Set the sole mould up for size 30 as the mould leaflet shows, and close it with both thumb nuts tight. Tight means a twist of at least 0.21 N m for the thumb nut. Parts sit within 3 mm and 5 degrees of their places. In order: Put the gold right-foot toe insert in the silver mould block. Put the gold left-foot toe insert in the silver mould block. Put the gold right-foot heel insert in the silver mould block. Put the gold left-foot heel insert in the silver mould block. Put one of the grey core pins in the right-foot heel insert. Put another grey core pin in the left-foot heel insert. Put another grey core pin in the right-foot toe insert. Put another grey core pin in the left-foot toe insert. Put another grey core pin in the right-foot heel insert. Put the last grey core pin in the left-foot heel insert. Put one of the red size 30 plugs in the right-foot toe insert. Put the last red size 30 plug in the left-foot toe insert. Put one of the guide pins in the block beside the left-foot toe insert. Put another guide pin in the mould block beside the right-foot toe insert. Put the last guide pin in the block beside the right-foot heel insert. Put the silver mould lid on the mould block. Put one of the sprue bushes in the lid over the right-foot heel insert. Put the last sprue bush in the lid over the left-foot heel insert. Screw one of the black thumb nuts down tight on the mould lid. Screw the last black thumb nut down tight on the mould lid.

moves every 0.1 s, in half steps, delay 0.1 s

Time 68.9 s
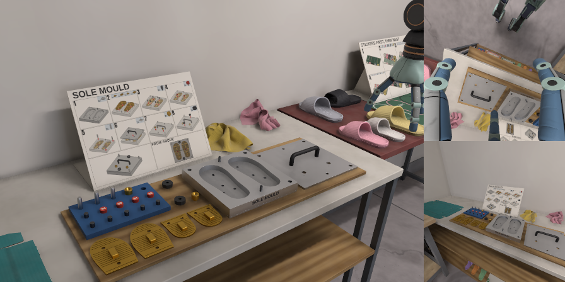C527 R627593488500600500412500452142t500418647i571541647m429541647e667490423

hold
B500501500
B501503501
B502506501
B503510501
B503513502
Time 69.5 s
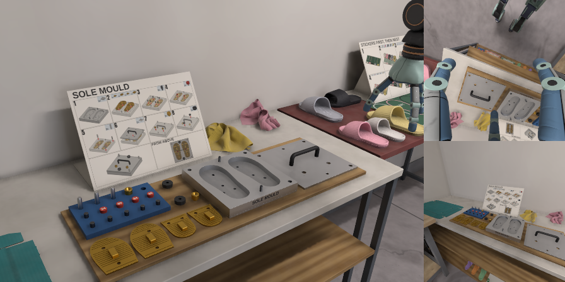C527 R626593488500600500412500452142t500418647i571541647m429541647e665490423

B504516503
B505519504
B506522504
B507524504
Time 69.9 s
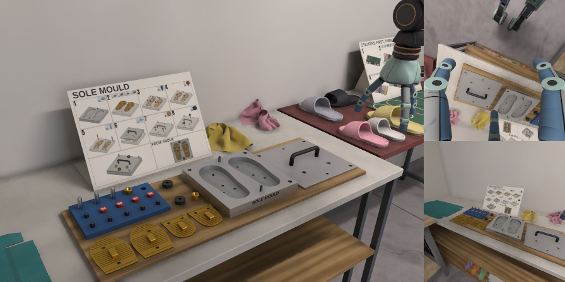C527 R619593486500600500413500451142t500418647i571541647m429541647e659490421

B507526504
B507529505
B508531506
B509533506
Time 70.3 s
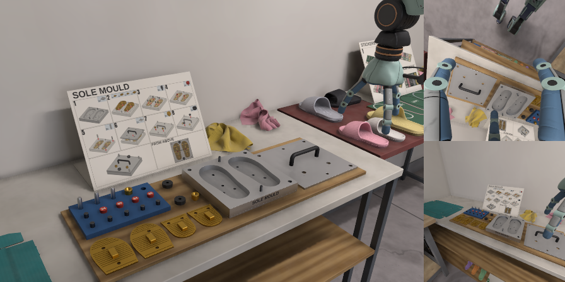C527 R606593483500600500413500450142t500418647i571541647m429541647e647490418

B510535506
B510536506
B510537506
B510538506
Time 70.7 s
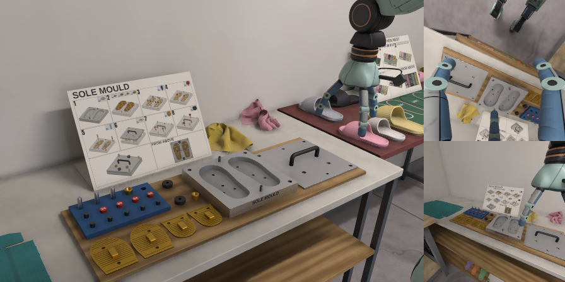C527 R590593478500600500414500448142t500418647i571541647m429541647e632490414

B510539507
B510540507
B510540507
B511540507
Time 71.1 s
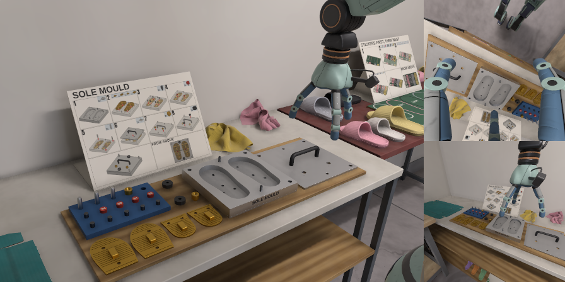C527 R571593472500600500415500447142t500418647i571541647m429541647e615490409

B511539507
B510538507
B510538506
B510537506
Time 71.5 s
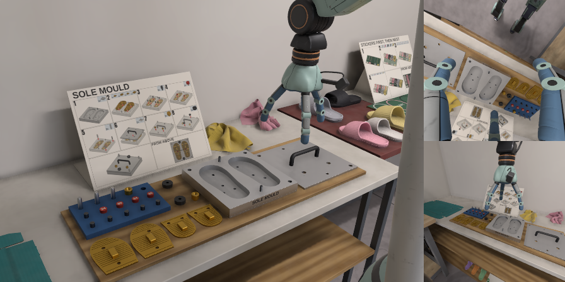C527 R553593466500600500417500445142t500418647i571541647m429541647e598490404

B509536506
B509534506
B508531506
B508529505
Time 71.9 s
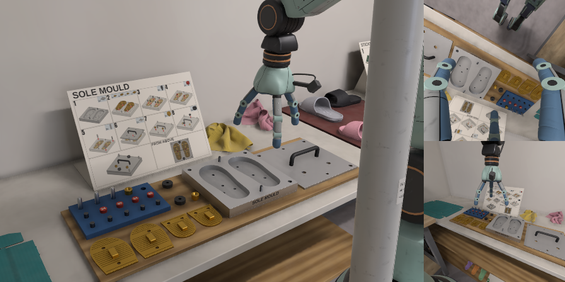C527 R536593460500600500418500443142t500418647i571541647m429541647e583490399

B508528505
B507526504
B506523504
B505519503
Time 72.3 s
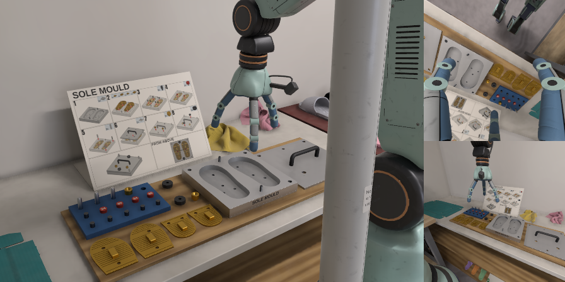C527 R523593455500600500418500442142t500418647i571541647m429541647e570490395

B504517503
B504514503
B503511502
B502508501
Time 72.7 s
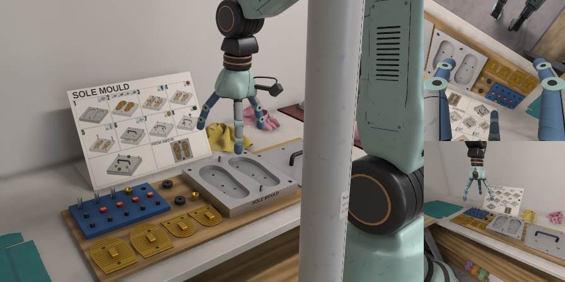C527 R516593452500600500419500441142t500418647i571541647m429541647e563490392

hold
hold
hold
R489510494t500508500i493496500m507496500
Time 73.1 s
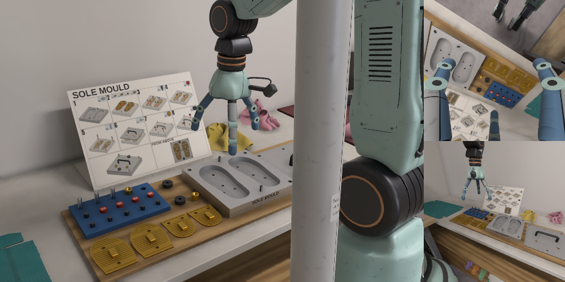C527 R513593451500600500419500441142t500418647i571541647m429541647e561490391

R470522487t500512500i490494500m510494500
R451538478t500511500i490495500m510495500
R440550472t500508499i491495499m509495499
R432554468t500506500i491495500m509495500
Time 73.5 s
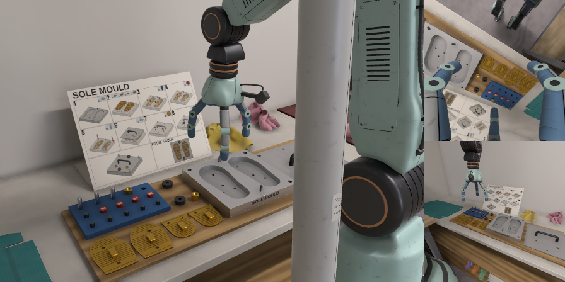C527 R508598448500600500419500441125t500429647i561535647m439535647e558491394

R429556467t500505500i491494500m509494500
R429556467t500506500i490494500m510494500
R430556469t500507500i490494500m510494500
R429556467t500508500i490494500m510494500
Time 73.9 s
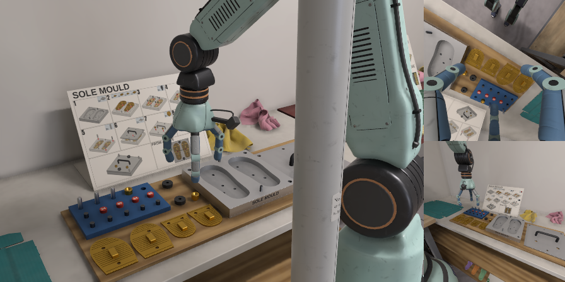C527 R493610441501600500419501441104t500436647i551529647m449529647e548494401

R429556467t500508500i490494500m510494500
R431556467t500508500i490494500m510494500
R429556467t500508500i489494500m511494500
R429556467t500509500i489494500m511494500
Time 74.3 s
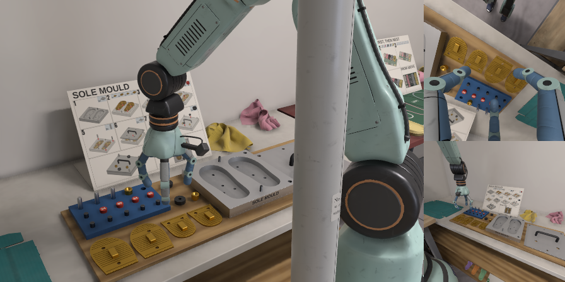C527 R478622434501600500419501441079t500446647i539522647m461522647e534500405

R430556469t500511500i489494500m511494500
R432556468t500512500i495497500m505497500
R432558468t500512500i496498500m504498500
R435558469501502502500t500512500
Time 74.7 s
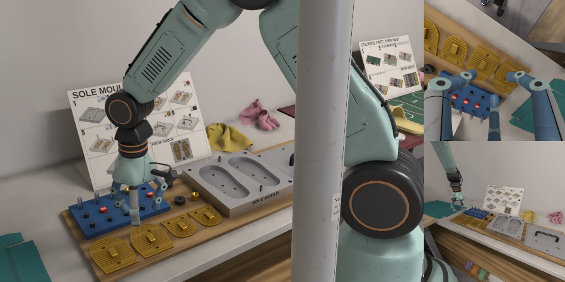C527 R462634427500600500419500441053t500459647i527516647m473516647e519509407

R440556472t500506498i490494496m510494496
R454548479t500504500i499499500m501499500
R472536486t500502500
R489518494
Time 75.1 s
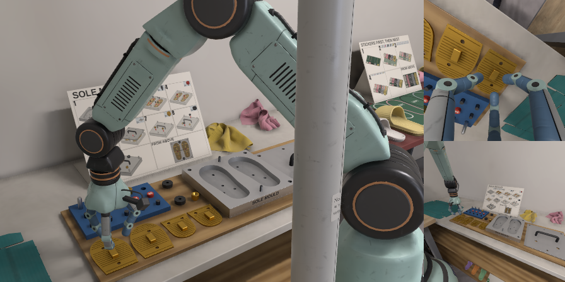C527 R450646421500600501418501442037t500469646i521512645m479512645e506520406

R497506499
Ri501501500m499501500
hold
R500502500
R496514502501500502500
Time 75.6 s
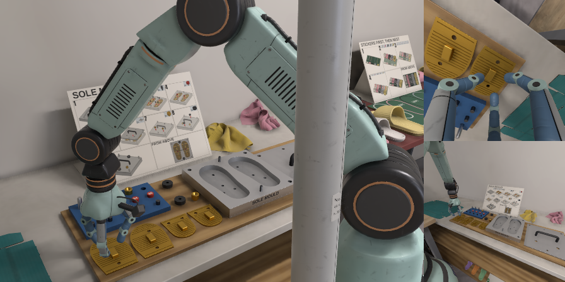C527 R448648420500600501418500442042t500471646i525514647m475514647e505522406

R495524504
R495526504
R498522501t500505500i496497500m504497500
R500514500
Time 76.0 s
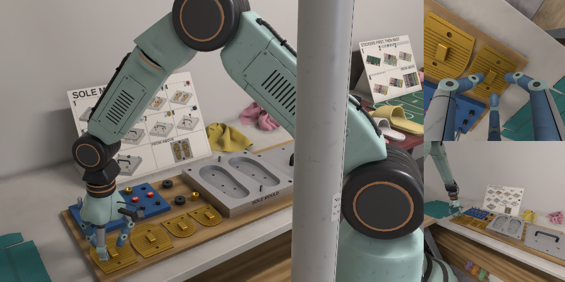C527 R447653421499600501419500442042t500471646i525515647m475515647e503524407

R500508500i495497500m505497500
Rt500499500i495497500m505498500
Rt500499500i495498500m505498500
R500502500i495498500m505497500
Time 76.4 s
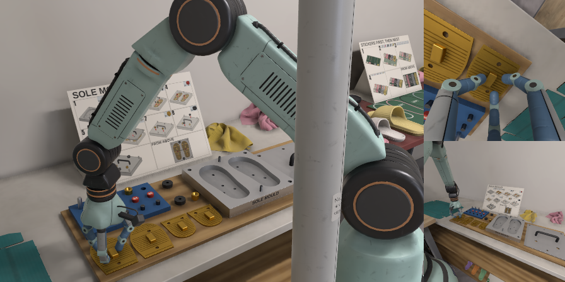C527 R447655421499600501419500442032t500474647i520511647m480511647e502526407

Ri495497500m505497500
Ri495497500m505497500
Ri495497500m505497500
Ri495497500m505497500
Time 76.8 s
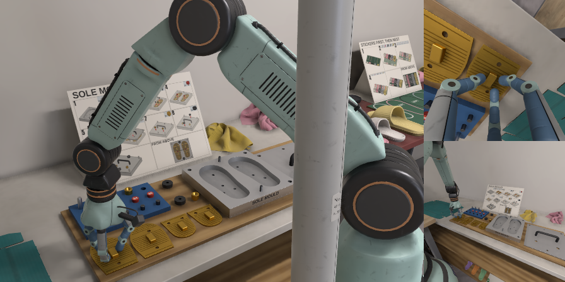C527 R447655421499600501419500442024t500473647i514508647m486508647e502526407

Ri495497500m505497500
R500502500i495497500m505497500
Ri495497500m505497500
R500504500i495497499m505497499
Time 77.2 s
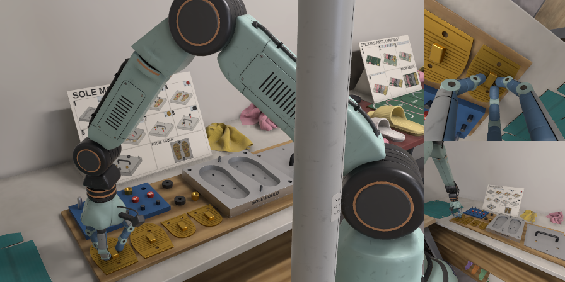C527 R447655421499600501419500442015t500473647i509505647m491505647e502526407

R500504500t500508497i490494494m510494494
R500506500t500516494i482490486m518489486
R500504500500498500500t500522490i475486479m525486479
hold
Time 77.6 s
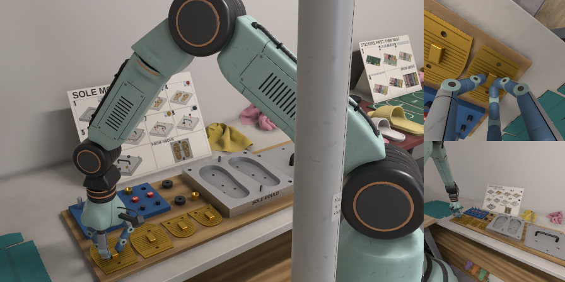C527 R447655421499600501418500442009t500475646i506503646m494503646e501526407

Rt500521490
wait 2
R498494501
R500486500
R504472505t500520491
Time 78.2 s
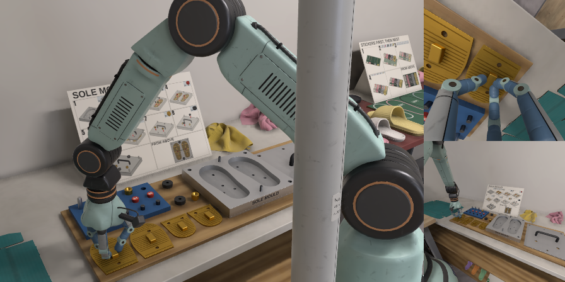C527 R447655421499600501419500441007t500476646i505503646m495503646e501526407

R513460514
R530450535
R549454557
R561468570
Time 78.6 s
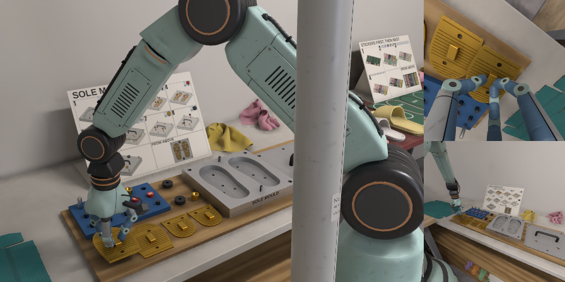C527 R451648425499600501419499441007t500476646i505503646m495503646e507520408

R566484576
R566492578
R568496577
R568498577
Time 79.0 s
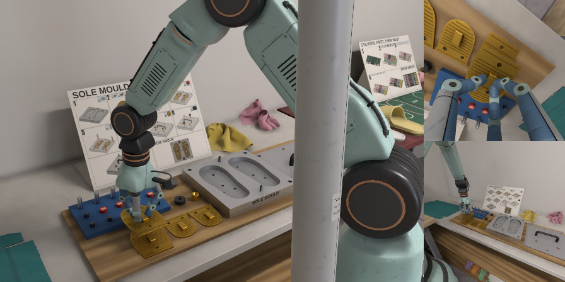C527 R464643441498600501419499441007t500476646i505503646m495503646e516515415

R568498577
R569498579
R569498579
R566498578
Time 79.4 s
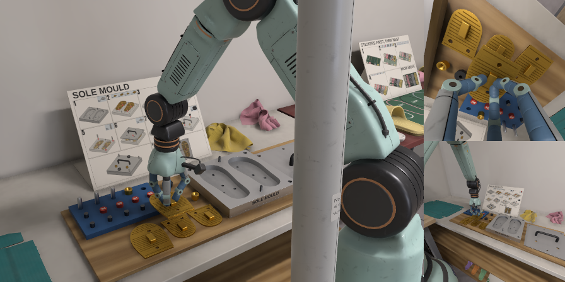C527 R479643458498600500419499441007t500476646i505503646m495503646e523515423

R567498580
R569498579
R568498577
R567498575
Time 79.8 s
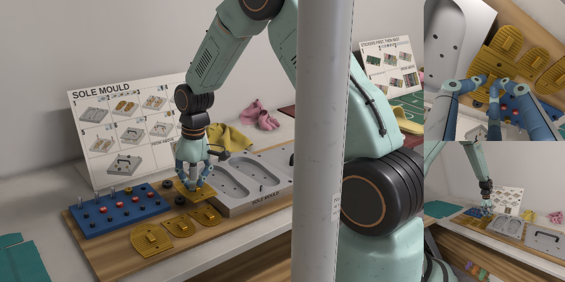C527 R494643475498600500419499441007t500476646i505503646m495503646e530516431

R568498577
R569498579
R566500578
R567500580
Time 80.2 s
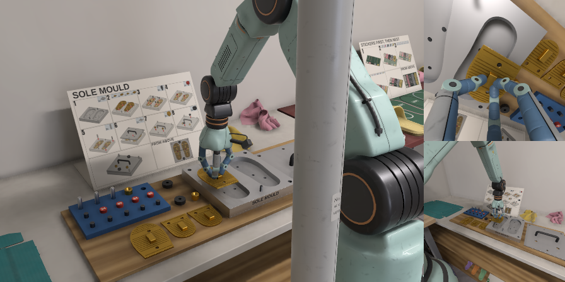C527 R509643492498600500419499441007t500476646i505503646m495503646e537519439

R568500577
R567502574
R561506570
R544510553
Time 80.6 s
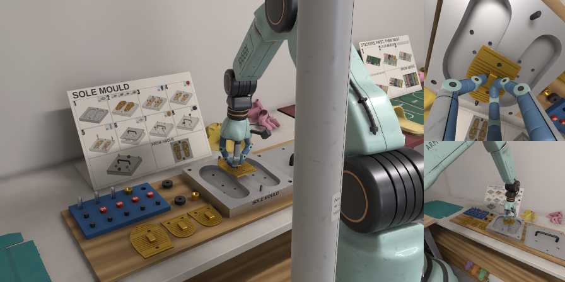C527 R523644509499600500419499441007t500476646i505503646m495503646e544524447

R527514532
R513508514
hold
hold
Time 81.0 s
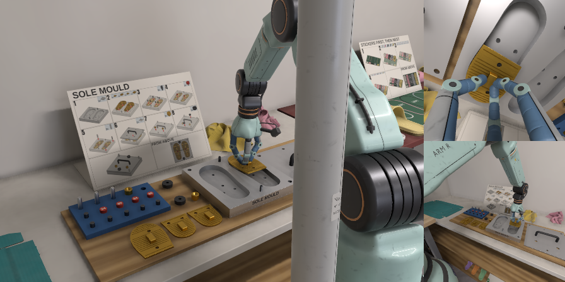C527 R530647517499600500419499441007t500476646i505503646m495503646e547529452

hold
hold
hold
R497498499
hold
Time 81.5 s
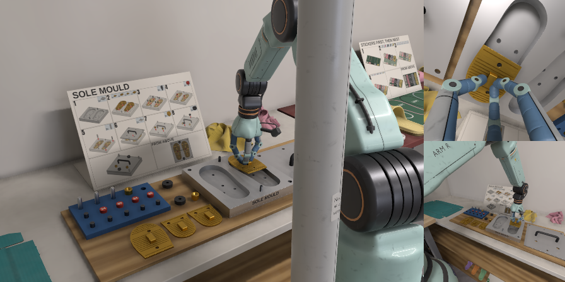C527 R530646517499600501419500441007t500476646i505503646m495503646e547529452

hold
hold
R502500499501502497500
R504504498503502497500
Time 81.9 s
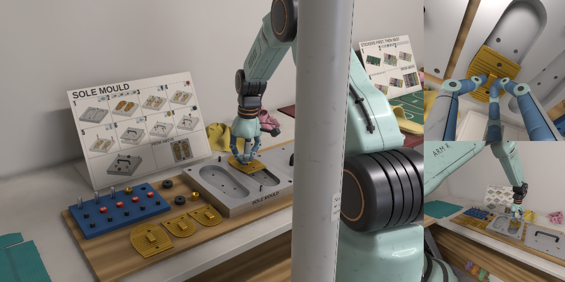C527 R530646517499600501419500441007t500476646i505503646m495503646e547529452

R502506499
R502506499
R500504500
hold
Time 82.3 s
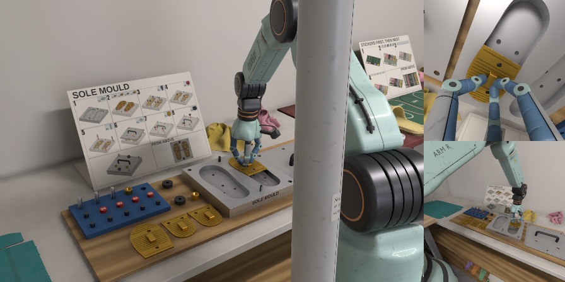C527 R530648517500600502419501442007t500476646i505503646m495503646e547530452

hold
hold
R500504500
R500510500503502501500
R500512500
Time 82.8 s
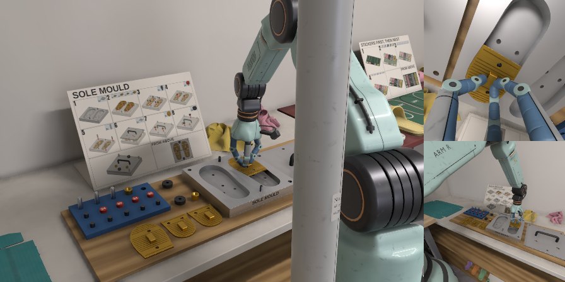C527 R530649517500600502419501442007t500476646i505503646m495503646e547530452

R500510500500500500500
R500508500
R500504500
R500502500
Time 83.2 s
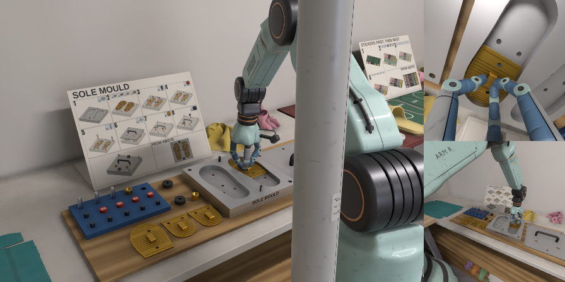C527 R530652517500600503418501442007t500476646i505503646m495503646e546531453

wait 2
Rt500516493i481489486m519489486
R500498500t500505498i493496496m507496496
R500496500t500499500i501500500m499500500
R500496500t500497500i503501500m497501500
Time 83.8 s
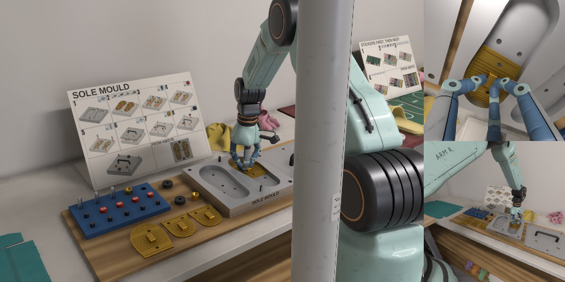C527 R530652517500600503418502442009t500475646i506503646m494503646e546532453

R500492500t500497500i503502500m497502500
R500488500i502501499m498501499
R500480500t500499500i502501500m498501500
R498474496t500497500i513508500m487508500
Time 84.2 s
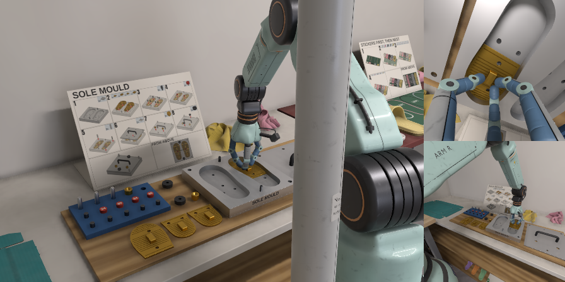C527 R530650517500600503418502442016t500472646i509505646m491505646e547531453

R485472480t500495501i516509501m484509501
R469478459t500499501
R452484438t500501500
R438492422i503502500m497502500
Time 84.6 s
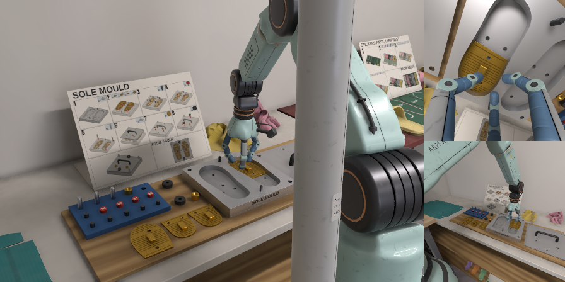C527 R525645511500600503418502442040t500469647i523513647m477513647e545526449

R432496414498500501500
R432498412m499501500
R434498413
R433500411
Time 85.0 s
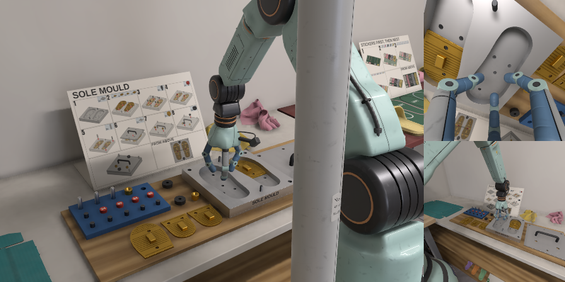C527 R511644493500600503418502443042t500471646i525514646m475514647e539519439

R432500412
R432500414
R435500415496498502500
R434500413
